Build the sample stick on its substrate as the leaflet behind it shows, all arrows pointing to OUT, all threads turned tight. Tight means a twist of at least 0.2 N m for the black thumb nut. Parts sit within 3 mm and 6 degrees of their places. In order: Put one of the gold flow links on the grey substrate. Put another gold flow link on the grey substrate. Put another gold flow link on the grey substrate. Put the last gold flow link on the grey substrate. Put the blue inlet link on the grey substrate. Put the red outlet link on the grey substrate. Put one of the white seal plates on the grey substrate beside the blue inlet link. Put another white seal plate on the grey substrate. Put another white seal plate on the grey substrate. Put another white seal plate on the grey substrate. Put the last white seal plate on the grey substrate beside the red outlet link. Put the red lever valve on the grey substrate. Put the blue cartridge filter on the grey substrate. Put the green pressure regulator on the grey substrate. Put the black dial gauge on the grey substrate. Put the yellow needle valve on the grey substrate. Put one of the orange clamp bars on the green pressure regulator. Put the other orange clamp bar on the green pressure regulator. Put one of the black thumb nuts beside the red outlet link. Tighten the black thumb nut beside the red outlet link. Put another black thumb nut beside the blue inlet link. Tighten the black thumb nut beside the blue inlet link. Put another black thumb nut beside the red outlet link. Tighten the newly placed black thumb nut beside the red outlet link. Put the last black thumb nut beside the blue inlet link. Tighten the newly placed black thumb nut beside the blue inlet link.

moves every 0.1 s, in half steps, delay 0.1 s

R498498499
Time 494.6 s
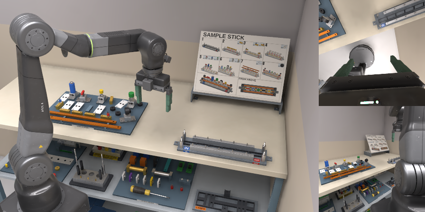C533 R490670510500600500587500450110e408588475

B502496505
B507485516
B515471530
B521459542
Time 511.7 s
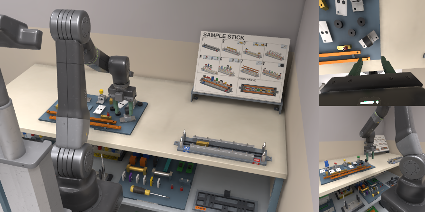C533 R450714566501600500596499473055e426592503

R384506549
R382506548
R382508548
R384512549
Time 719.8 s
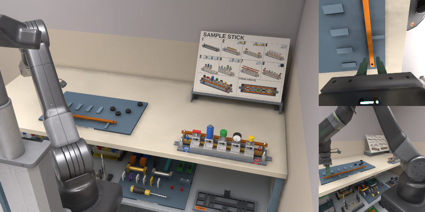C533 R369725590500600500472500404025e389607522

hold
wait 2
R505500499
hold
hold
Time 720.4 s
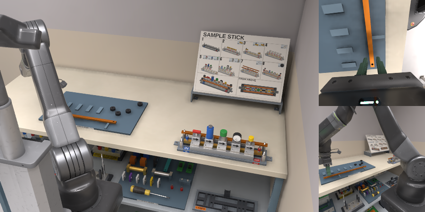C533 R369725590500600500472500404025e390607522

hold
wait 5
R501506498
R501514498
R501518498
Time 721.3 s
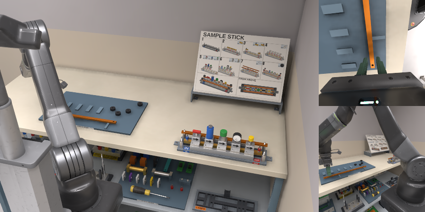C533 R369727590500600500472500404025e389608523

R501516498
R501510498
R501504498
hold
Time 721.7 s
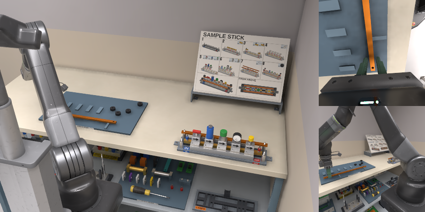C533 R369730590500600500472500404025e388609524

hold
R501498498500498500475
hold
hold
hold
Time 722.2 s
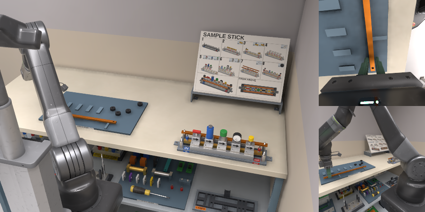C533 R369730590500600500473500404013e388609524

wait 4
R502484497
R504468498
R510448495
R520436491
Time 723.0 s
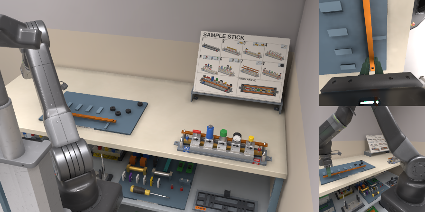C533 R370727590500600500473500404013e389607523

R543434479
R570438469
R594446460
R609456454
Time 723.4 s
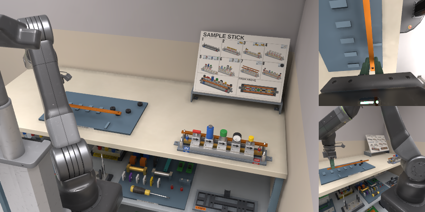C533 R381712585499600500473500404013e401597511

R617466449
R620474448
R621480449
R622482447
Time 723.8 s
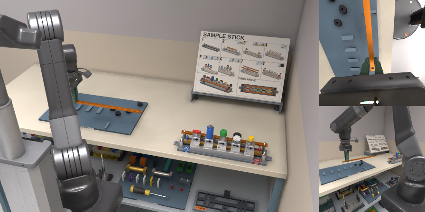C533 R404706576499600500473500404013e410592501

R622484447
R621484449
R621484449
R621484449
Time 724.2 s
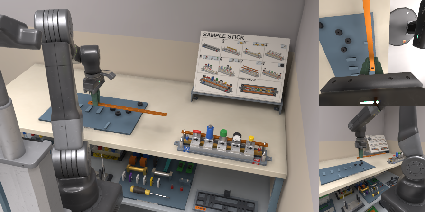C533 R433702563499600500473500404013e422588489

R623484450
R623482450
R621484449
R621484449
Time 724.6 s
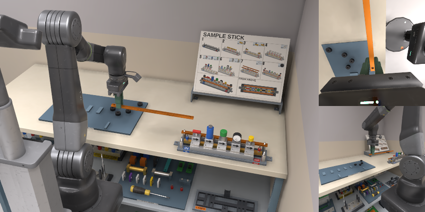C533 R460698552499600500473500404013e427587483

R623484450
R623484450
R623486450
R623490450
